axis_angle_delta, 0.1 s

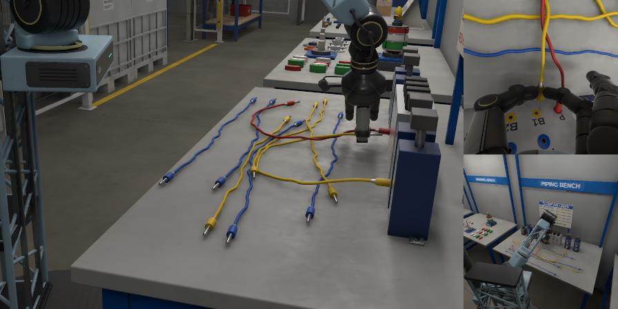R 804 -100 883, 15 25 -96, 24 93 28, 7, tips 0 -16 158, 30 95 176, 0 13 160, -30 94 176. Base. Camera 368 -1426 1293, 9 94 -33, 100 -8 4

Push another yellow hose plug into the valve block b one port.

position: 0.3 -0.2 -0.1; rotation: -0.70 -0.54 0.48 0.4; gripper: 0.0; thumb: 0.0 0.4 -0.3; index: 0.0 0.0 0.0; middle: 0.0 -0.8 -0.5; ring: 0.0 -0.1 0.1
base: 0.0 0.0 0.0
